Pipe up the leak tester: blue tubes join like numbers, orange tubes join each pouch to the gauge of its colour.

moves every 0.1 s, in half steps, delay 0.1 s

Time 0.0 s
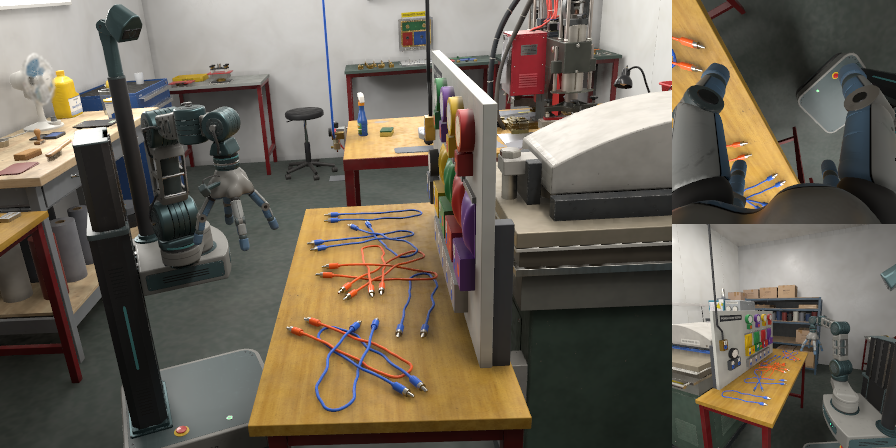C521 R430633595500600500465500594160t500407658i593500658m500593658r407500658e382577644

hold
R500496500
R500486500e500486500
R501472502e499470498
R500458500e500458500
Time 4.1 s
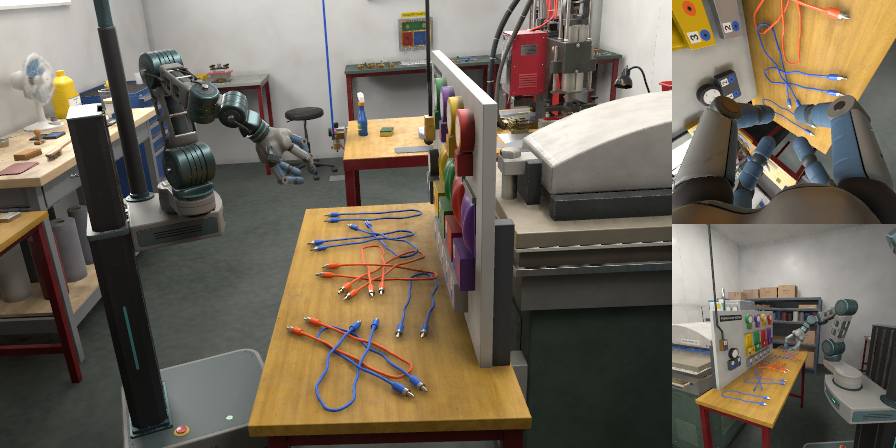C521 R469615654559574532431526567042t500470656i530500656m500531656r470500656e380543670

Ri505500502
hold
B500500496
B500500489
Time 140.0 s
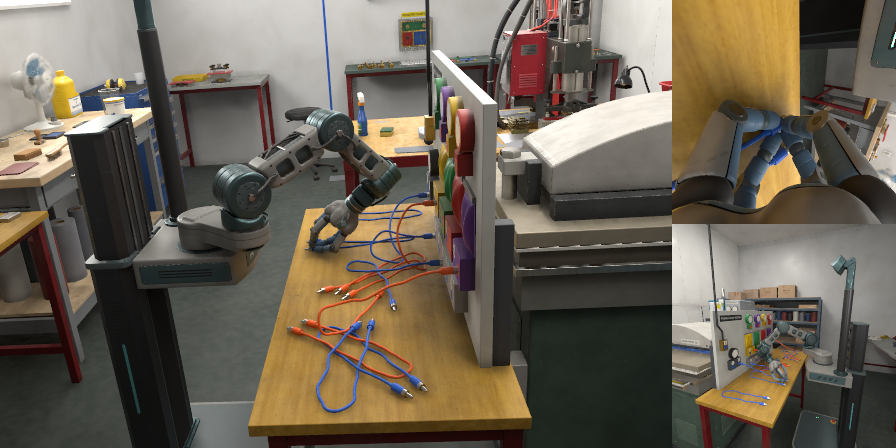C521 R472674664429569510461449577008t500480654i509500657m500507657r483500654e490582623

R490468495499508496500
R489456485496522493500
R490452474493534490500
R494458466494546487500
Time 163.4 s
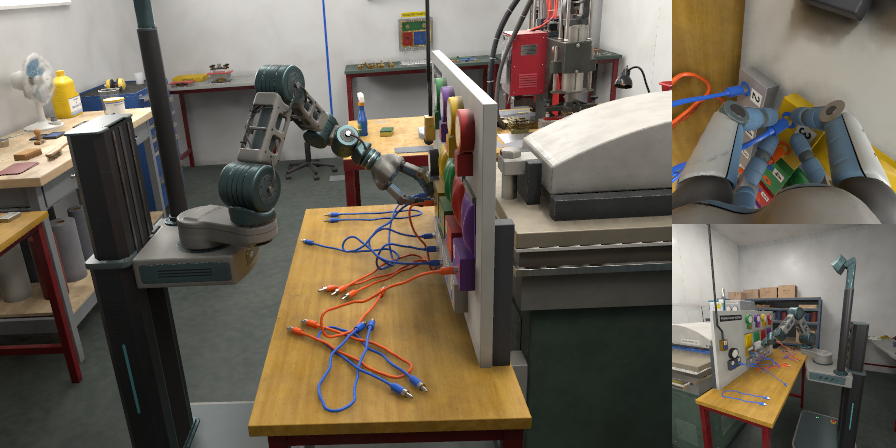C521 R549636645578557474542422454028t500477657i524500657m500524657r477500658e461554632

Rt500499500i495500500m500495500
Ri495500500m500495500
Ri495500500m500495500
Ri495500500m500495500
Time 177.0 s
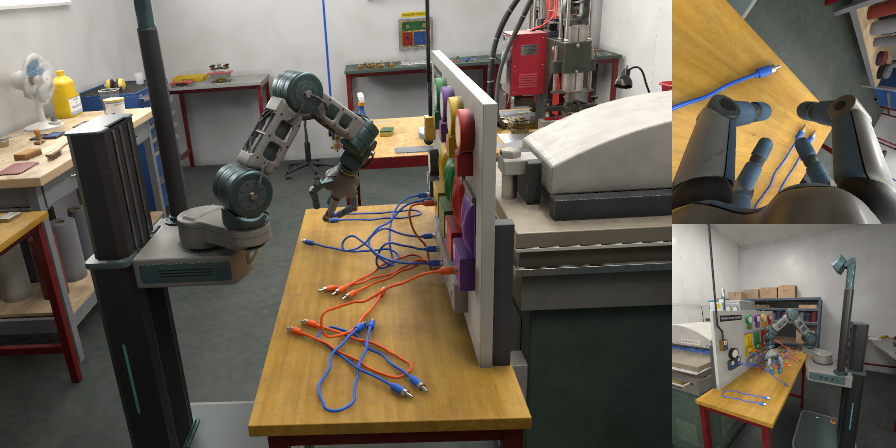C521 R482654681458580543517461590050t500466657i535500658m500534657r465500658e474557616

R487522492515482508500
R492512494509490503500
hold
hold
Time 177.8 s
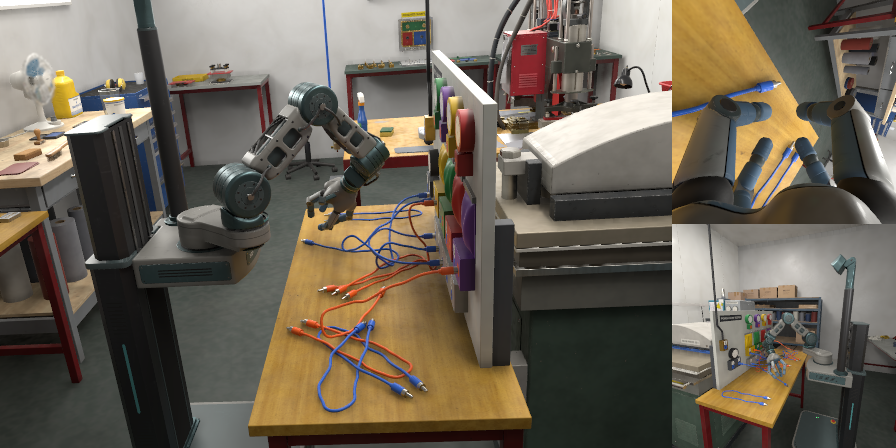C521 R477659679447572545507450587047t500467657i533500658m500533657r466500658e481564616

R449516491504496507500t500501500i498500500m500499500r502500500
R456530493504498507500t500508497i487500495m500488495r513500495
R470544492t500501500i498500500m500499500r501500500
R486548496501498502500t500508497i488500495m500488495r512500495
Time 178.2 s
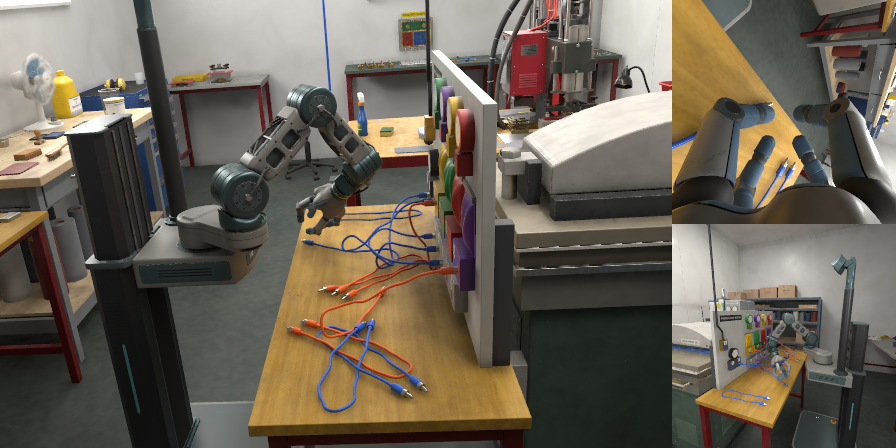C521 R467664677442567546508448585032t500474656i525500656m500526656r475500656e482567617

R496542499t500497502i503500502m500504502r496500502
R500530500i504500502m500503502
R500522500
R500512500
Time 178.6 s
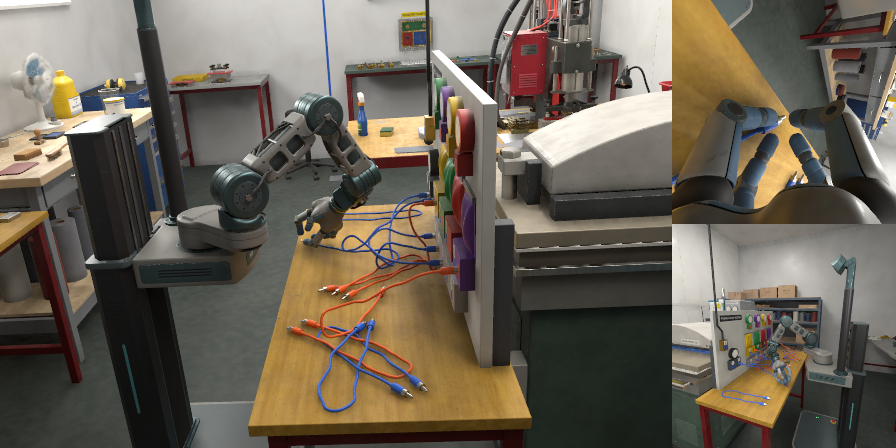C521 R466671677441567546507448585031t500474657i523500656m500525656r475500656e484571619

Rt500505500i496500501m500496501r504500501
R502504499i495500500
R502506499t500505500i494500500m500495500
R500506500t500505500i494500500m500494500r505500500
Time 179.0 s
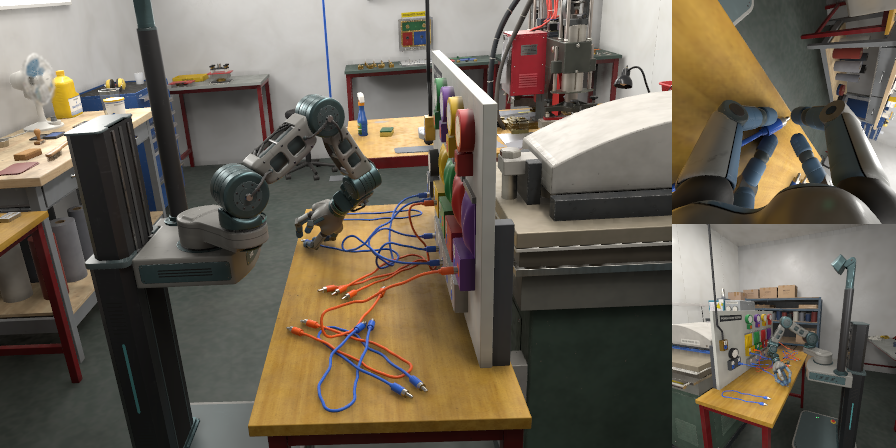C521 R466673677442567546507448585029t500476658i524500658m500524658r476500657e485572619

R500506500t500499500i494500500m500494500r499500500
Rt500499500i494500500m500494500
R498506501i494500500m500494500
Ri494500499m500494499
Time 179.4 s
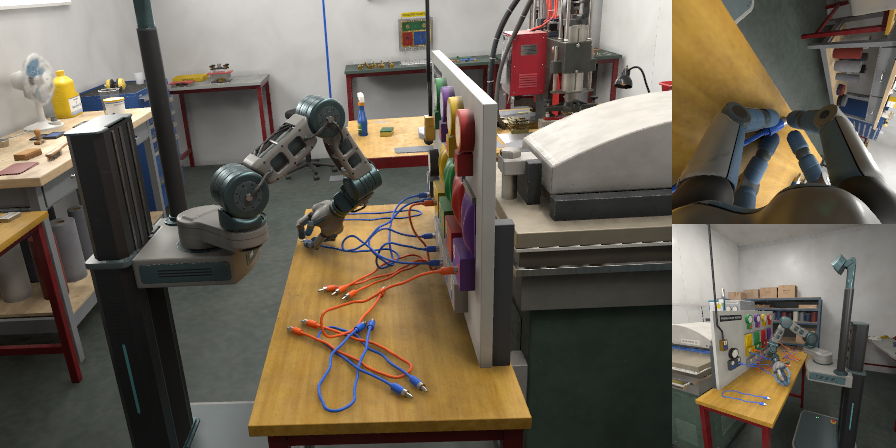C521 R466673677442567546507448585021t500479657i517500658m500518658r478500657e485572619

Ri494500500m500494500
Ri494500500m500494500
Ri495500500m500495500
R500504500i494500500m500494500
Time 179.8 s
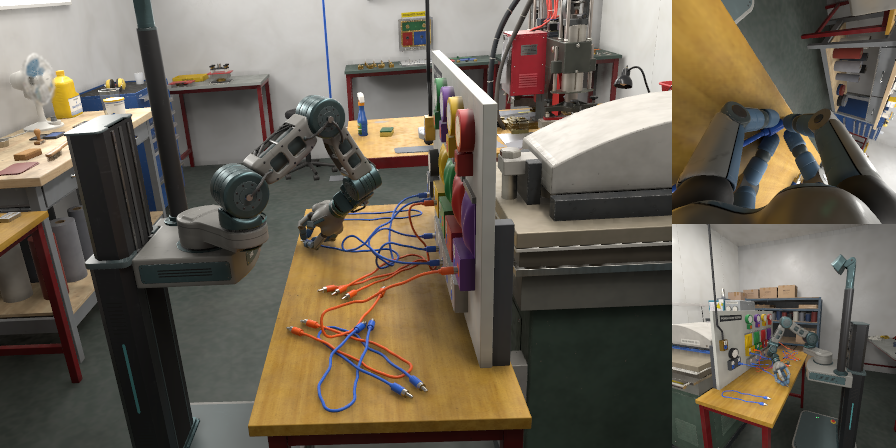C521 R466673677442567546507448585015t500479657i511500658m500512658r478500657e485572619

Rt500507497i486500492m500487492r510500496
R500502500t500523487i465500472m500465472r533500479
Rt500535475i451500447m500451448r549500458
Rt500536473i451500444m500450445r549500454
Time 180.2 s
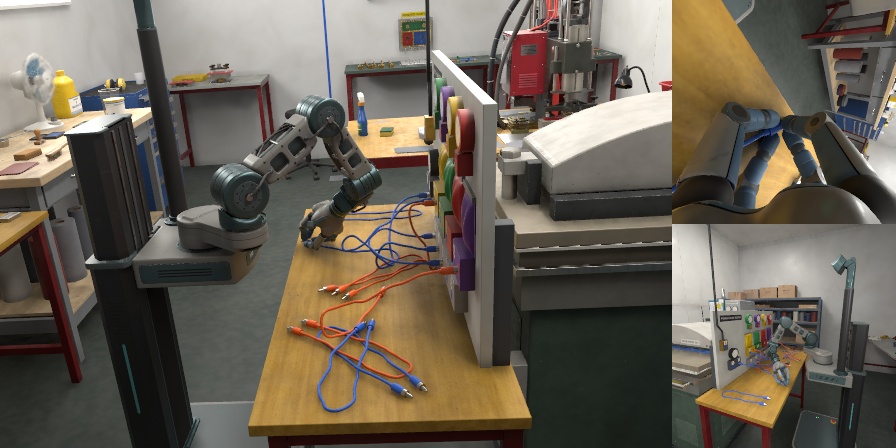C521 R466674677442567546507448585010t500480656i508500658m500509658r480500656e485572619

Rt500530479i456500455m500455455r544500463
Rt500525485i461500464m500460464r539500471
hold
R500496500t500525484r539500470
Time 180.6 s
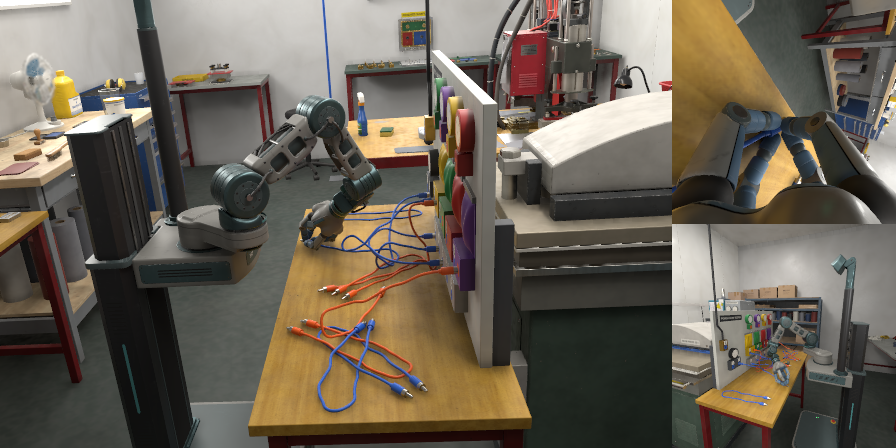C521 R466674677442567546507448585008t500482655i507500657m500509657r481500656e485572619

R495482497500502500500
R492464494499508498500
R492446488494520495500
R497434478492532494500
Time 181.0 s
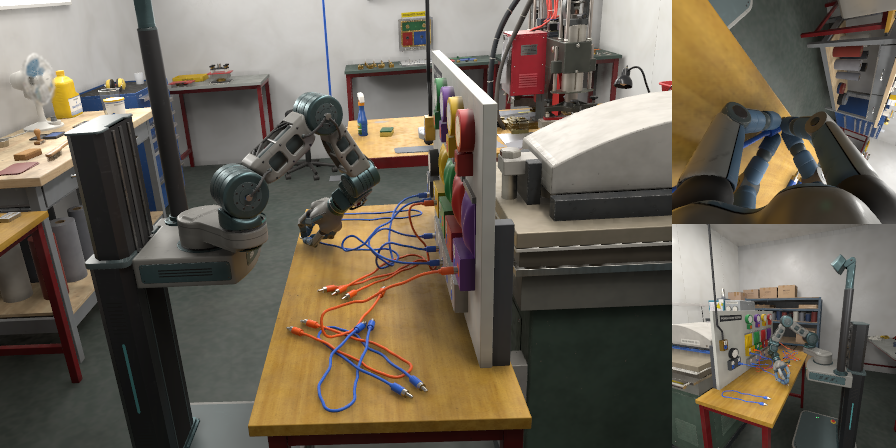C521 R466670676443568547509448585008t500482655i507500657m500509657r481500656e482569617

R505436469492542494500
R511444463492550494500
R515454462494554495500t500527482i458500460m500457460r541500467
R517460461499554496500t500530479i455500453m500454453r545500461
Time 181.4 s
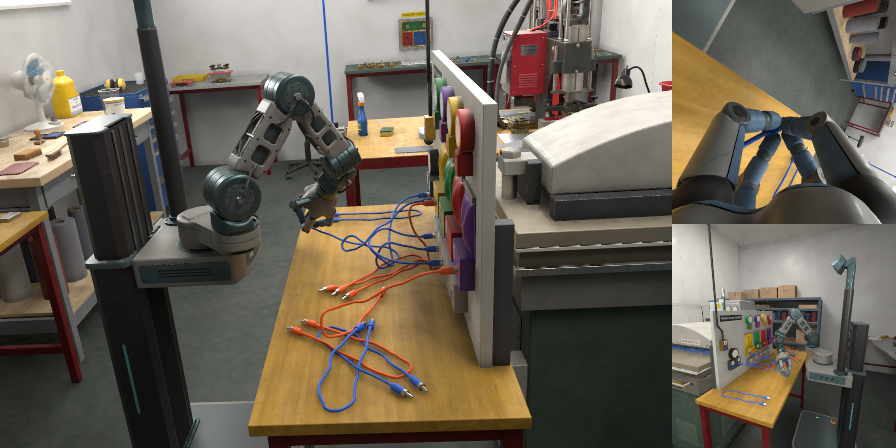C521 R467657671462573557532453582008t500482655i507500657m500509657r481500656e466554605

R520466458499554498500t500526483i459500461m500458461r541500468e412466439
R519468454499556498500t500525485i461500464m500460464r539500470e404476442
R519468452500556500500e404478446
R519468448501556502500e400480454
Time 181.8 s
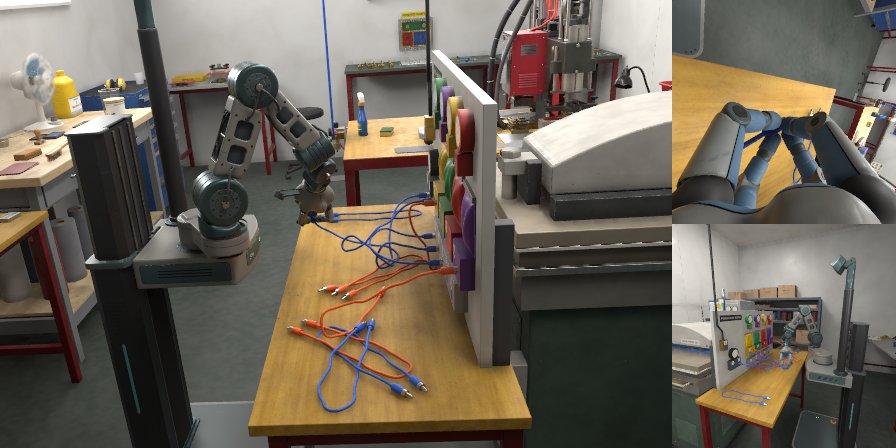C521 R472650662489574566561452564008t500482655i507500657m500509657r481500656e447547593

R522470443499554503500e400486460
R521470439498554501500e398488467
R520470437498556501500e396488476
R520472435496556501500e398492483
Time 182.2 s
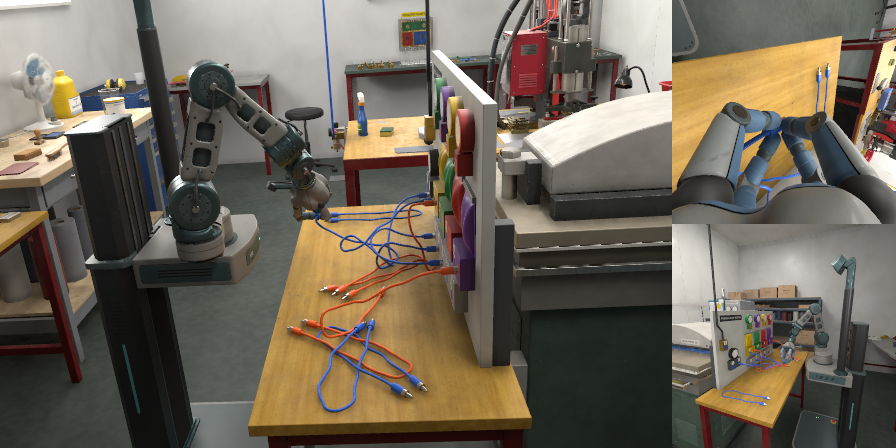C521 R477643648519575564583453530008t500482655i507500657m500509657r481500656e421543583

R518472431496556501500e403492490
R520472429497556499500t500527483i458500460m500457460r542500467
R522474428499556496500
R524478430499556496500t500530479i455500453m500454453r545500460
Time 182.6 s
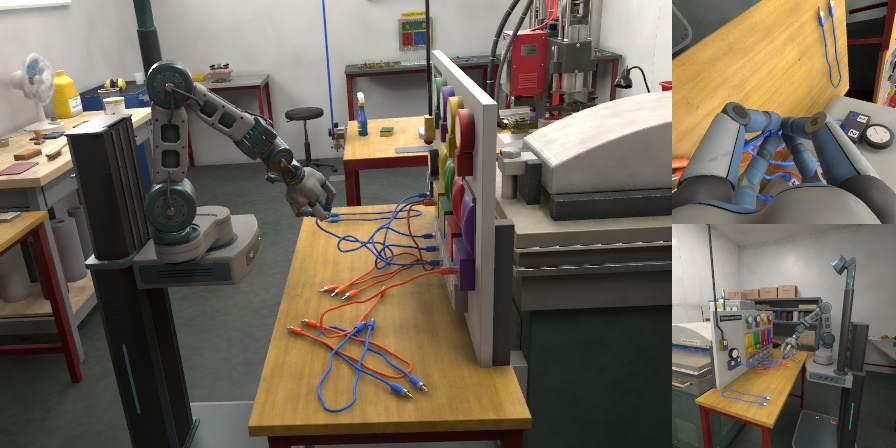C521 R482637635540575552589454500008t500482655i507500657m500509657r481500656e406542581

R533480431502556493500t500533476i452500446m500451446r549500454
R541482435504556492500t500535474i451500442m500450442r550500450
R555484441503554491500t500534474
R570488449505554490500r547500454
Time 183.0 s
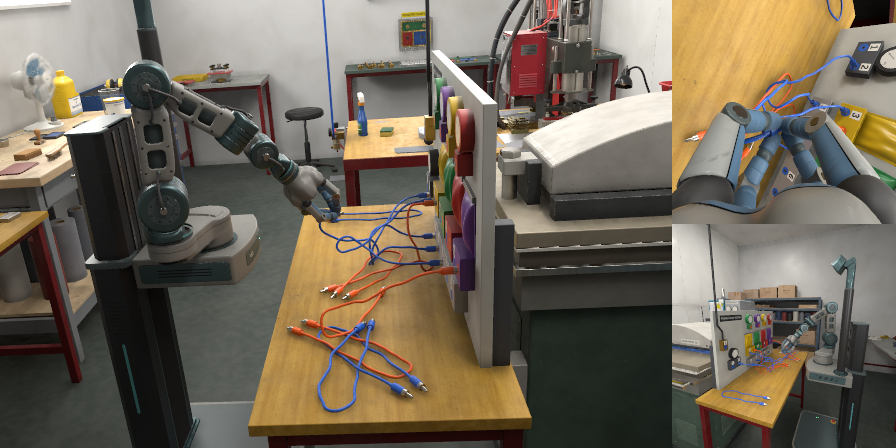C521 R489633620560573533579451464006t500484654i507500657m500509657r484500654e396541581

R589496464504548492500
R602504479503542495500e592510526
R611508493501536496500e613512526
R613510498499528496500e617512526
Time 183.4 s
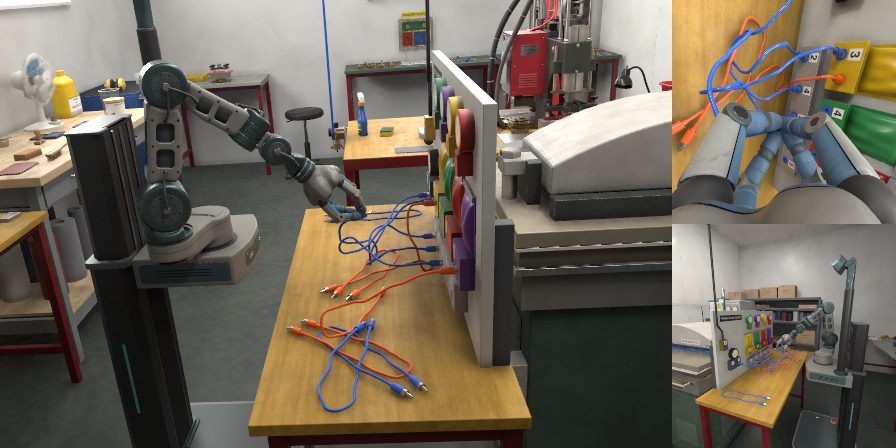C521 R507632612572568512559449438006t500484654i507500656m500509657r484500654e407542585

R611512501499522496500
R605512501499516498500
R592512501497510499500
R578510501497506499500
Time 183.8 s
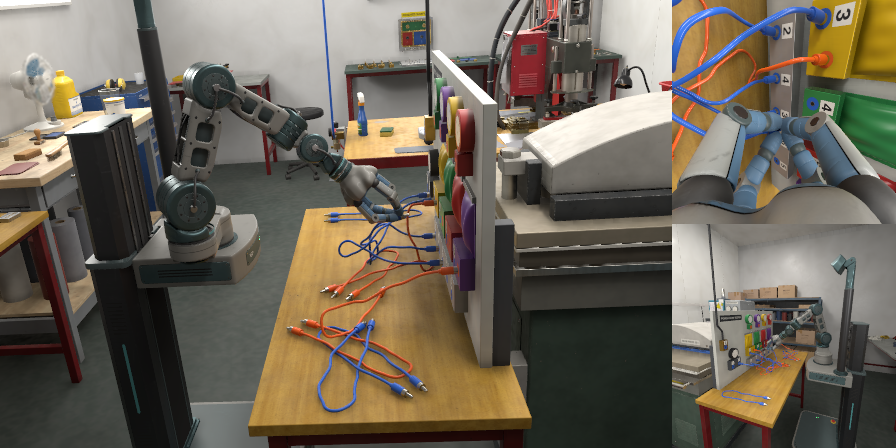C521 R530634611574567499546448428006t500484654i506500656m500509657r484500655e429546590

R559508501
R540506500
R520502498t500531476i453500446m500451446r545500457
R506502500500500500500t500527481i457500456m500455456r540500466
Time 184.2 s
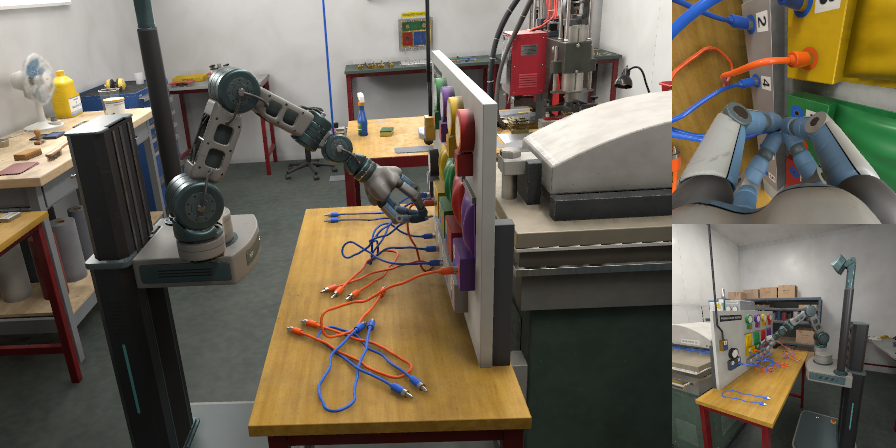C521 R543635610574567496544447427006t500484654i506500656m500509657r484500655e440549593

Rt500523485i461500464m500460464r536500473
hold
Rr536500472
hold
hold
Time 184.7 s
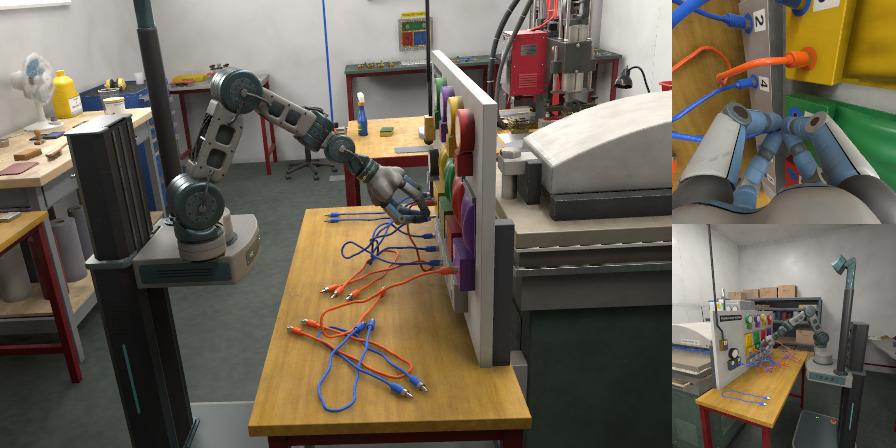C521 R543635610574567496544447427006t500484654i507500657m500509657r484500655e441549594

R504502501502500506500
R507502502502500512500
R511504503500500515500
R511502503
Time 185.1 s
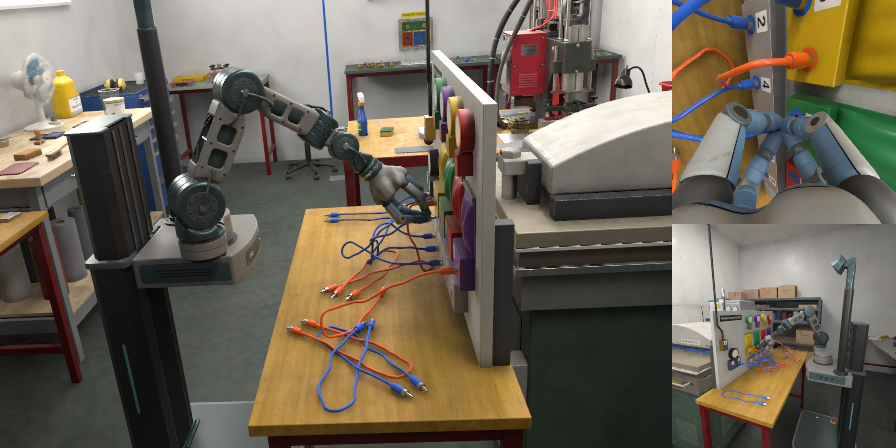C521 R544636611570571497547450427006t500484654i507500657m500509657r484500655e442549593

R513502500
R510500499500502500500
R510498499
R511494501500500500500
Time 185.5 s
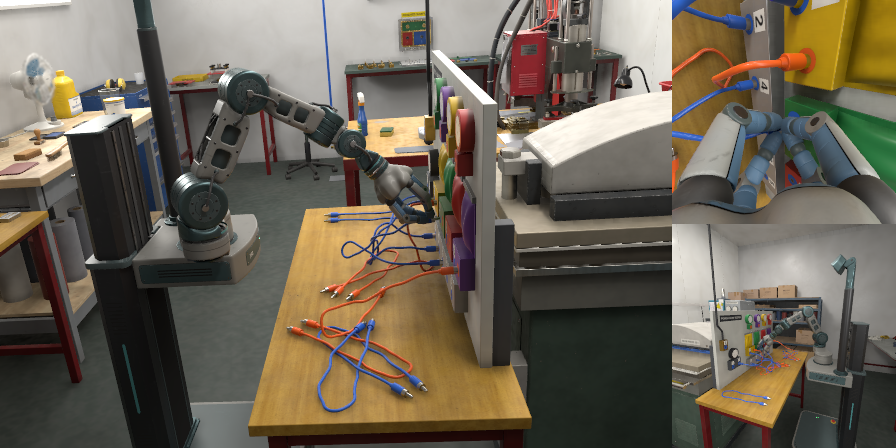C521 R547636611569573496548452427006t500484654i507500657m500509657r484500655e445550594

R508490500
R510490499t500525483i459500460m500457460r538500469
R515492500t500529480i455500453m500454453r542500463
R516494499t500532476i452500446m500451446r545500457
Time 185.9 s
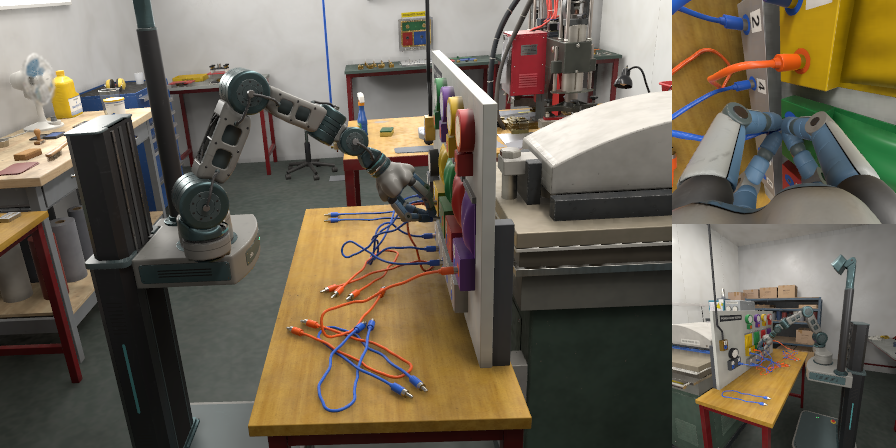C521 R548635611568574497548452427006t500484654i507500657m500509657r483500655e446550594

R518496498t500533474i451500442m500450442r547500453
R516496499i451500443
R516496499
hold
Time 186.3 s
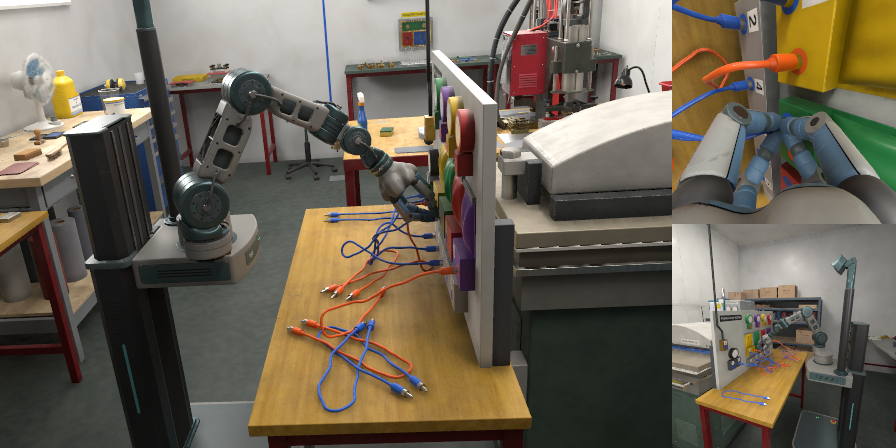C521 R549635611567574497549452427006t500484654i506500656m500509657r483500655e447550594

hold
R510492499
R508488498
R510488497
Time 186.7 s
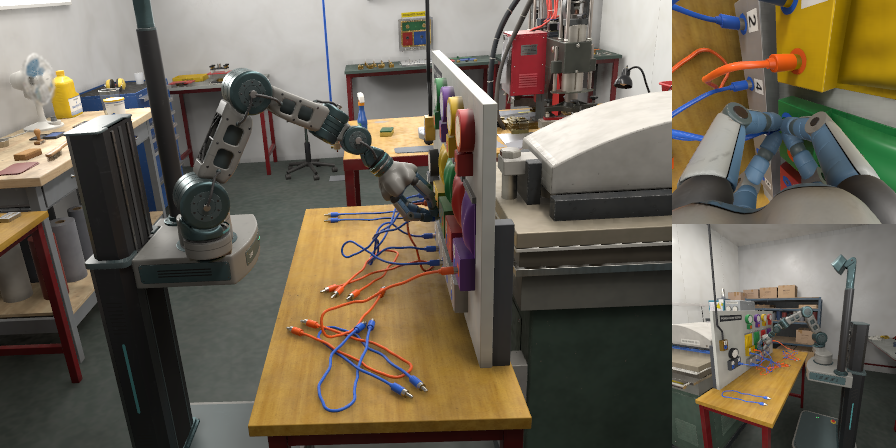C521 R549635611567574497549452427006t500484654i506500656m500509657r483500655e447550594

R511490496
hold
R516490497
hold
R518492497
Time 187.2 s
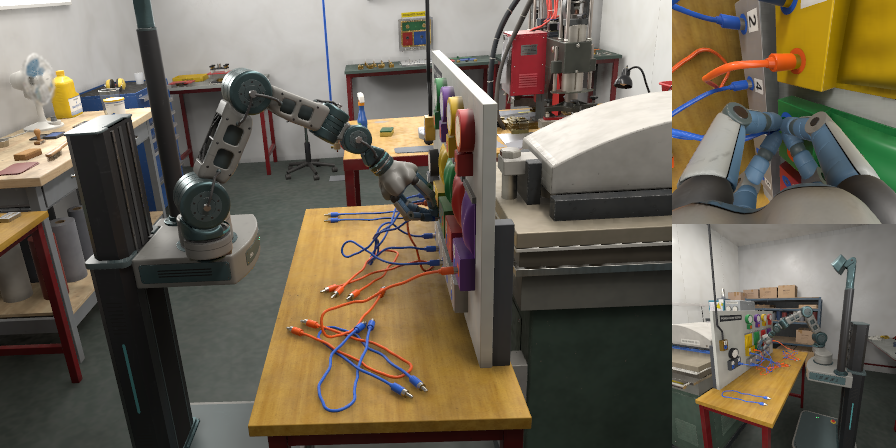C521 R549635611567575497549453427006t500484654i506500656m500509657r483500655e447550593

R520492496
R522492497
R522492497
R524492497
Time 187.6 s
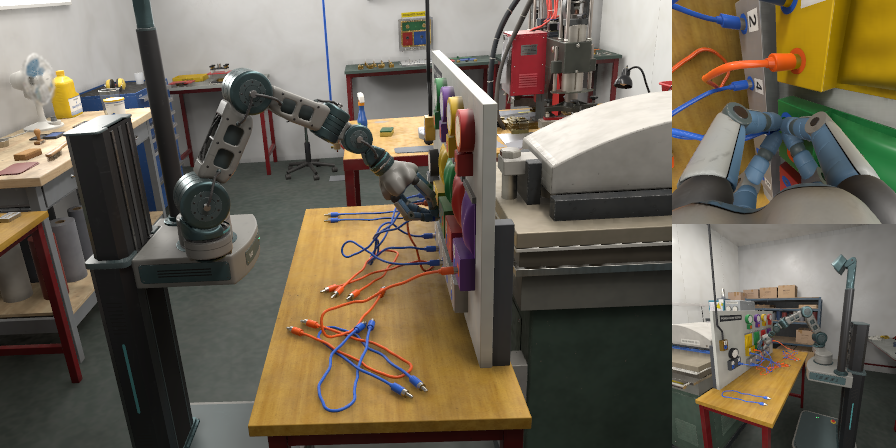C521 R549635611566575497550453427006t500484654i506500656m500509657r483500655e447550594

hold
hold
R518494498
R520494498
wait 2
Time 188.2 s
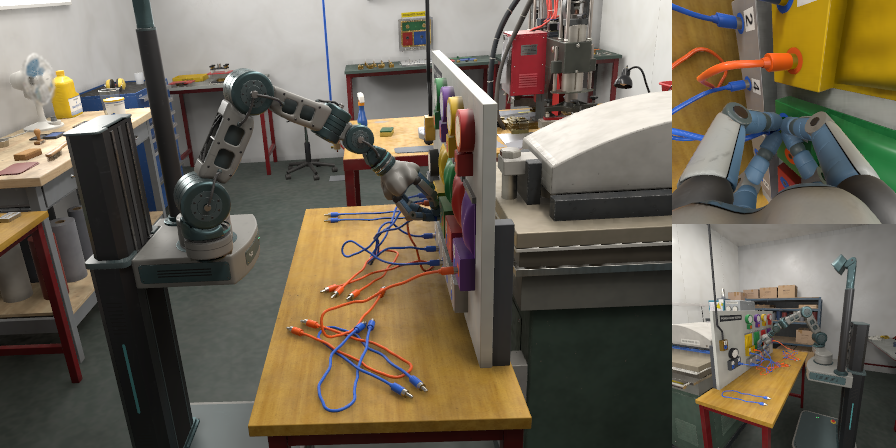C521 R550635610567574497549453427006t500484654i506500656m500508657r484500655e448551594

R512496498
R504498501
R500498500
R498500501
R498500501
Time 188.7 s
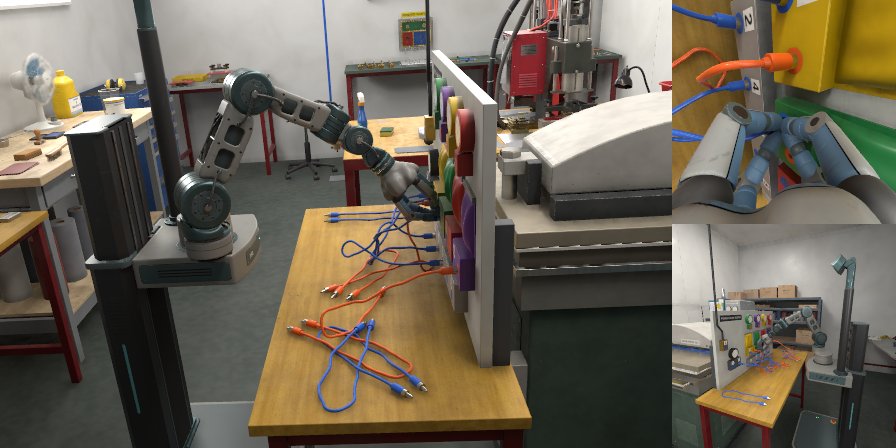C521 R550635610568573497548452427006t500484654i506500656m500509657r484500655e447550594

Rt500532476i453500447m500451446r545500457
Rt500528481i457500456m500455456r541500465
Rt500523486i462500465m500460465r535500473
Rt500520488i465500470m500464470r532500477
Rt500515492i475500480m500474479r524500485
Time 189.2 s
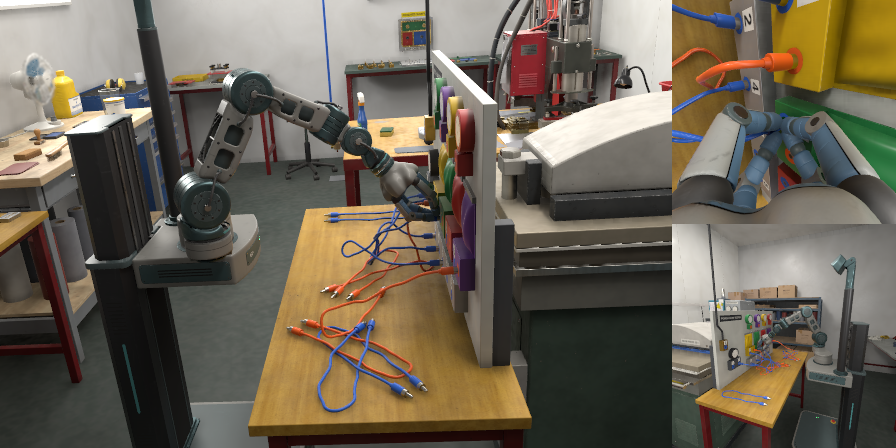C521 R550635610568573497548452427006t500484654i507500657m500509657r483500655e447550594

Rt500503499i497500494m500495493r508500496
Rt500494503i514500500m500512500r495500502
Rt500493503i515500501m500513501r493500503
Rt500492503r492500503
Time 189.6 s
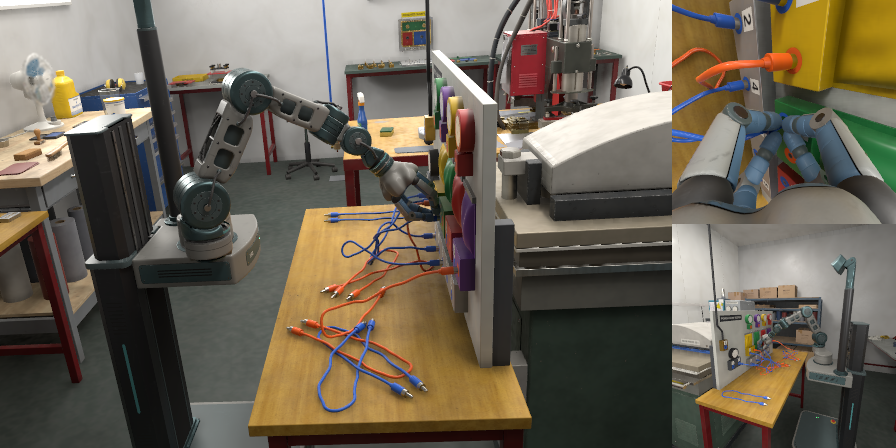C521 R550634610569573497548451427012t500482655i512500655m500513655r482500655e447550594

Ri510500503m500510503r493500503
Rt500497501i509500503m500509503r495500502
R503498501t500496500i514500503m500514503r493500501
R492494500t500497500i516500503m500516503r497500500
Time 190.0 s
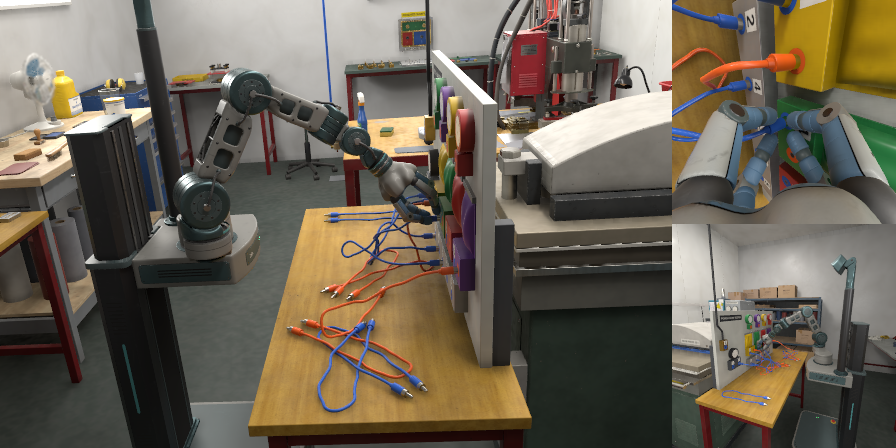C521 R549635611568573497548452427025t500475658i518500655m500519656r475500658e447550594

R475484501i516500503m500516503r499500499
R453468502502502499500i513500503m500513503
R434458502503506503500t500495499i507500500m500507500r495500499
R422466499510522513500t500493499i502500499m500502499r493500499
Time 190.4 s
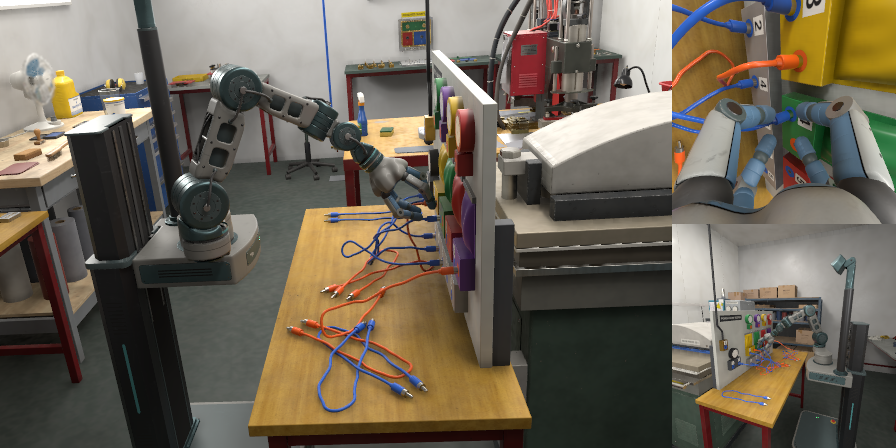C521 R540629611568573496547453425045t500472658i535500659m500535659r472500658e437546591

R422484497517540522500t500494500
R432502498518550526500i499500499m500499499r496500500
R442512497518554526500i499500500m500499500
R449516497516558524500m500499500e510508518
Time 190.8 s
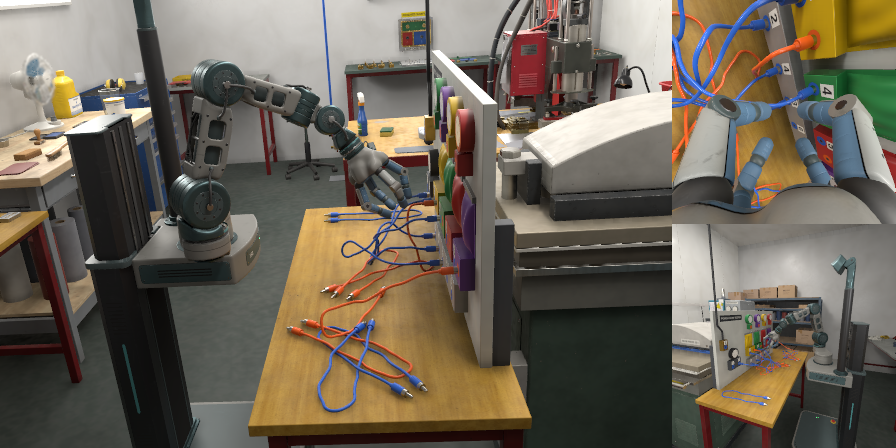C521 R526628610555583488530467410051t500466658i535500657m500535657r466500657e432544591

R450520495511560522500
R451520496508560520500
R453522498506560519500
R453522496503560516500
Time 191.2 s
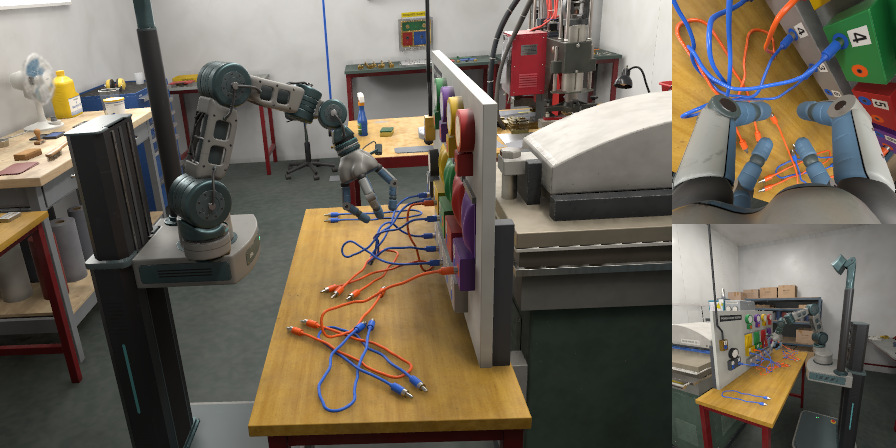C521 R515632609534591477493478403050t500465658i535500658m500535658r465500657e435546594

R453522496498560513500
R453520496495562512500
R453522496491562511500
R452522494488560510500
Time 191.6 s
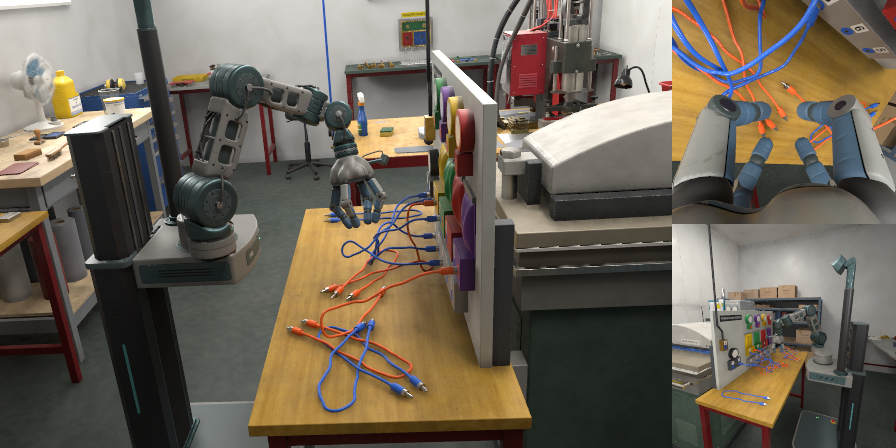C521 R504637608513593465454474415050t500465658i535500658m500535658r465500657e440548600

R453522496486560509500
R453524496483558505500
R453530496478556505500
R455540495476554503500
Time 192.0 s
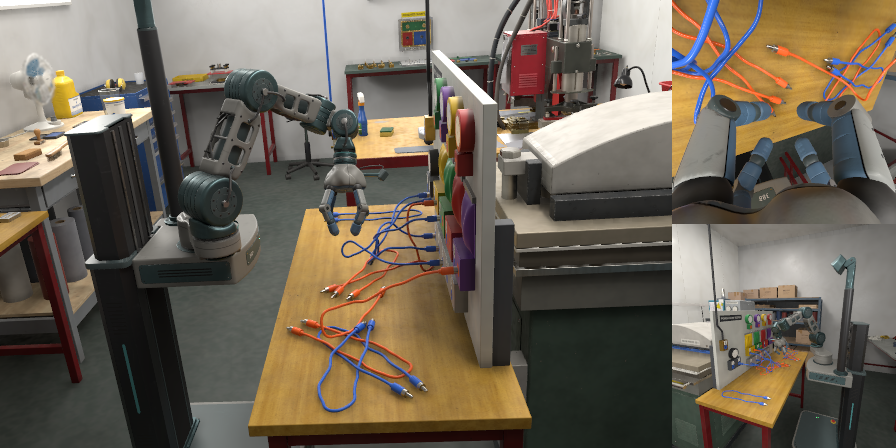C521 R493641606490588454424464446050t500465658i535500658m500535658r465500657e447552607

R459550496475552501500
R465560496479540500500e525554532
R474562498484528501500e517558526
R485552498492514500500e511544515
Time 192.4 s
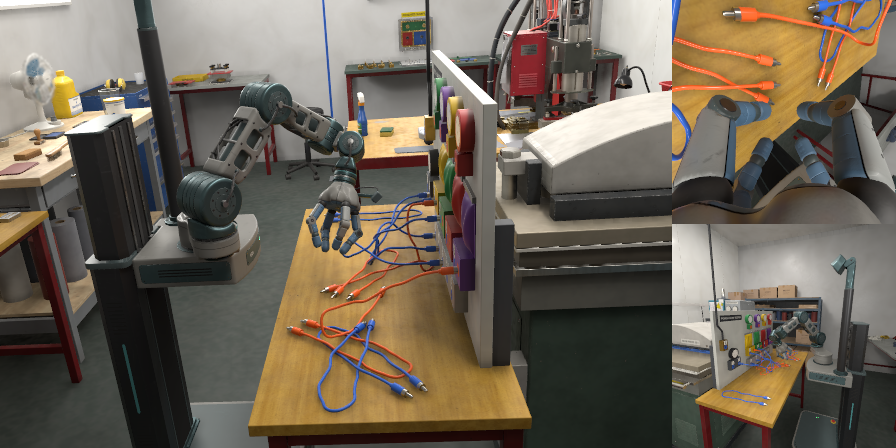C521 R484654605472579446412456483050t500465658i535500658m500535658r465500657e455564616

R496538499497506499500
R499520498
R500506500
hold
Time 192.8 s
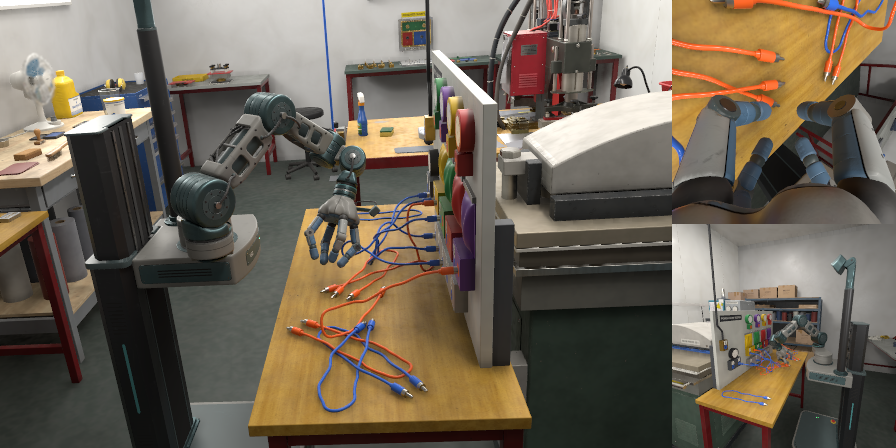C521 R483659605470578445411457486050t500465658i535500658m500535658r465500657e455568617

hold
R499500490506500498500t500505500i495500500m500495500r505500500
R499502477509500495500
R498504465514500491500i495500500
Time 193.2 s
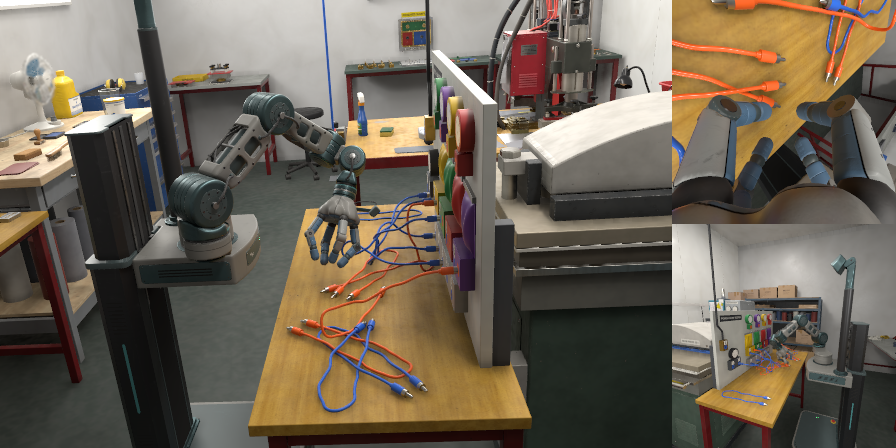C521 R483659604471580447411458485046t500468658i533500658m500533658r467500657e454567615

R496506461518500490500t500508497i488500496m500488496r511500496
R496506459522500489500t500501500i499500500m500499500r501500500
R498506459522502489500
R498508459520502490500
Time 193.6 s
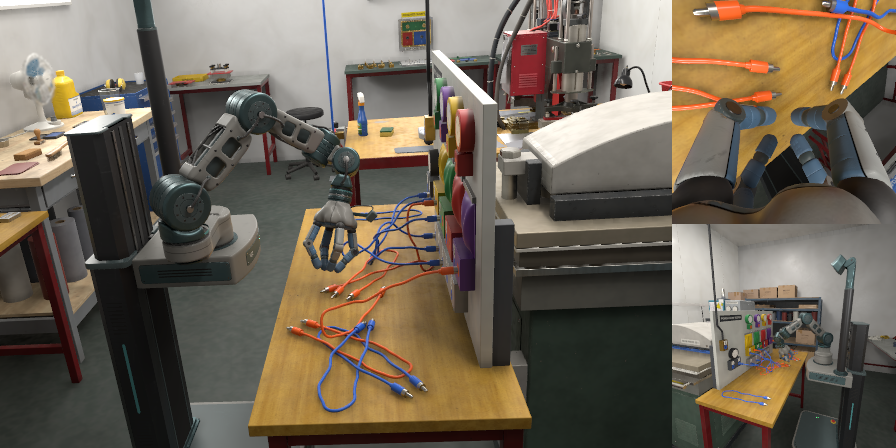C521 R483661596477588458408466480033t500473657i526500656m500526656r474500656e446564606

R498508459520500490500
R496508459521500487500
R495510458521502487500
R498514459520502490500
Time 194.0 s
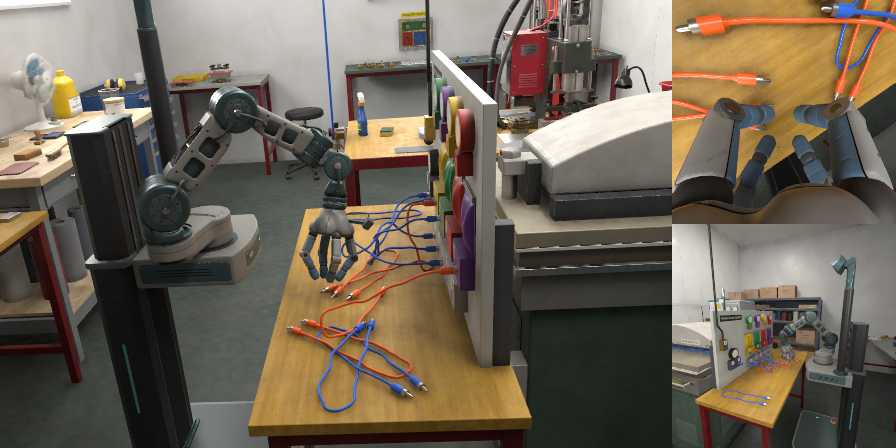C521 R482663588484595472406477476039t500471658i529500657m500529657r471500657e437560597

R499520463518502490500
R499536475513500494500
R499546490505500496500
R499544498
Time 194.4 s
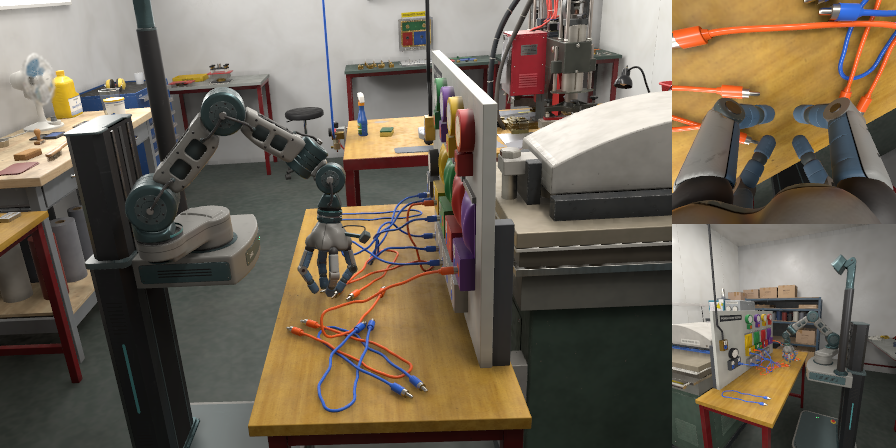C521 R482669582489598482404485475039t500471658i529500657m500529657r471500657e433560590

R501530502t500499500i501500500m500501500r499500500
R505514509498500501500
R514502517496500501500t500498500
R521500521495500504500i501500500m500501500r499500500
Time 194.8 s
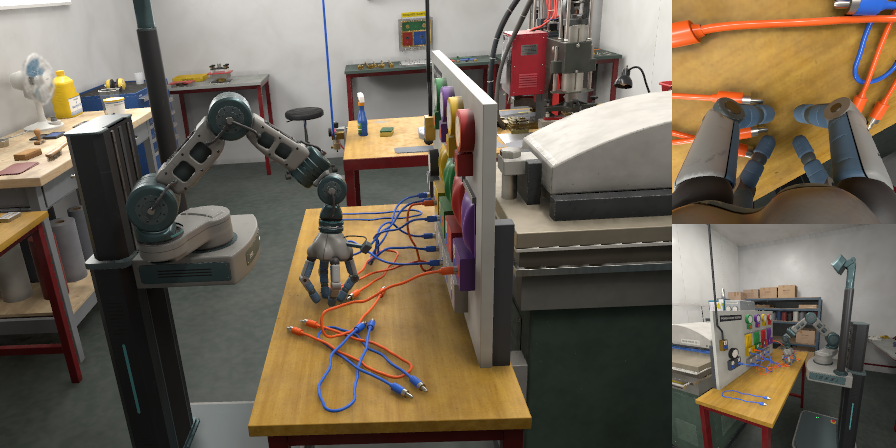C521 R483674583489598481404485475040t500471657i530500658m500530657r470500657e436563590

R526498521493500504500t500497500i502500500m500502500r498500500
R527498521489500505500t500497500
R526498521487500506500t500495500i504500500m500504500r496500500
R522498523486500509500
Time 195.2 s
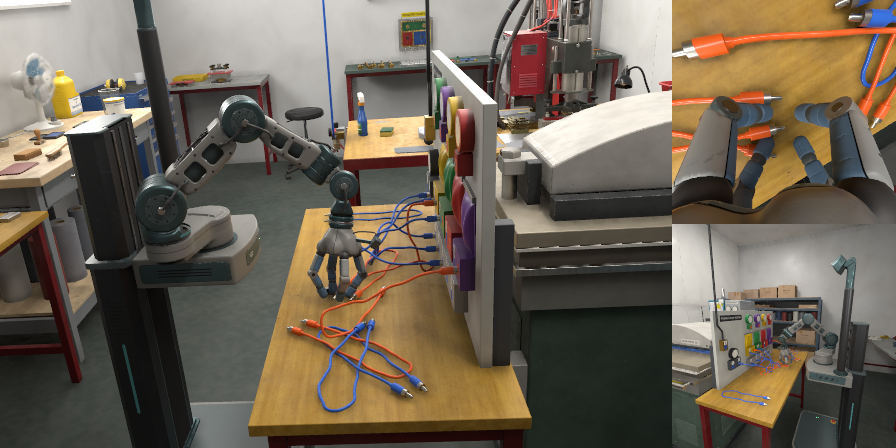C521 R488674587486596475405480477044t500468657i531500658m500531658r469500657e442565594

R515498522484500509500t500495500i505500500m500505500r495500500
R508498525484500509500t500495500i503500500m500503500e525520534
R498498526486498509500t500493500i504500500m500504500r494500500e519520534
R490496522488498508500
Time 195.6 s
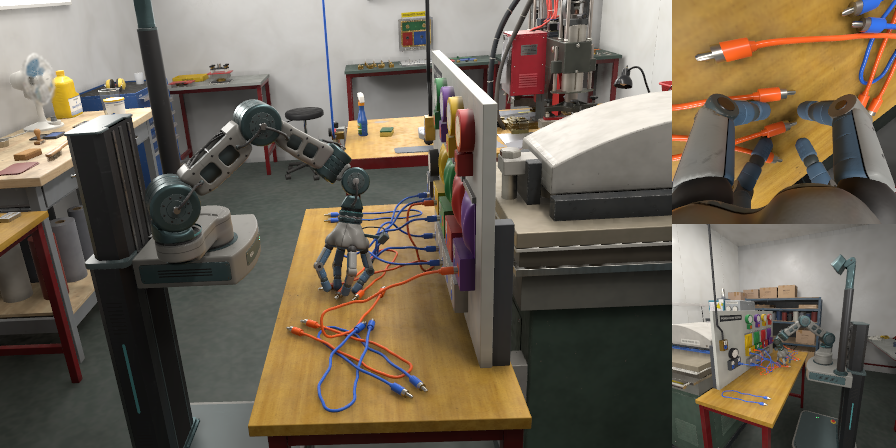C521 R491673592480592466406472479053t500464657i536500658m500536658r465500657e449569600

R488496516488500508500t500492501i505500500m500505500r493500501
R487498512488500508500t500494501r496500500
R488498508486500509500t500497501i500500499m500500499r499500500
R496500499482500510500t500506498i489500497m500489497r510500497
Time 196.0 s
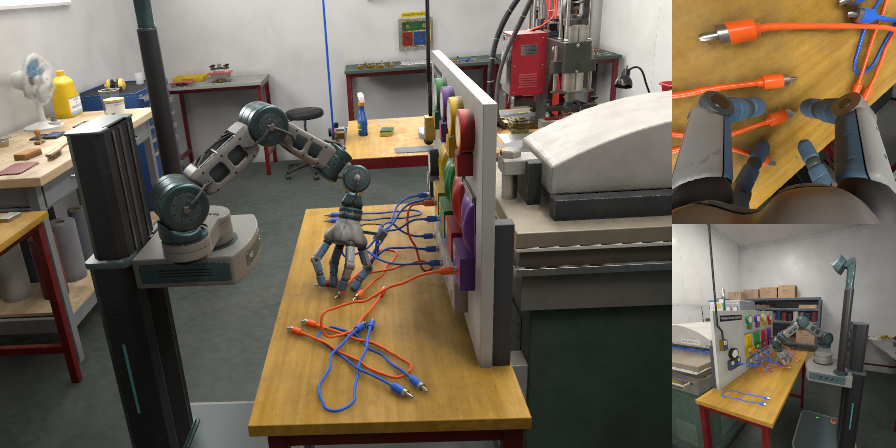C521 R488672595476587458408465482064t500457657i540500658m500540658r459500657e452571605

R504502492481498512500t500517495i474500491m500474491r525500492
R507502489479494513500t500529488i459500479m500459479r541500480
R507500489479488513500t500530486i458500474m500458474r542500475
R508502491480486510500t500494505i514500507m500514507r487500507
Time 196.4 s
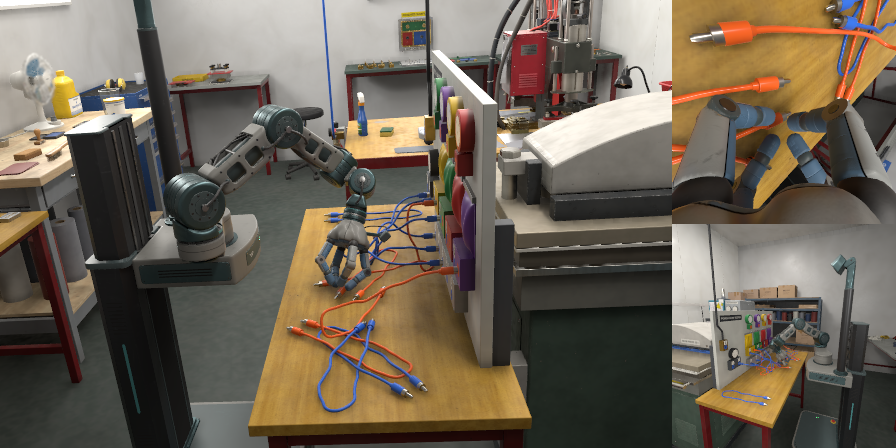C521 R489672593470577444412454484008t500483647i509500645m500510645r491500645e462576613

R508502493481486508500t500484510m500523512
Ri524500511m500523511
R501500497496496501500i513500505m500513505
R499500498m500504502r496500501
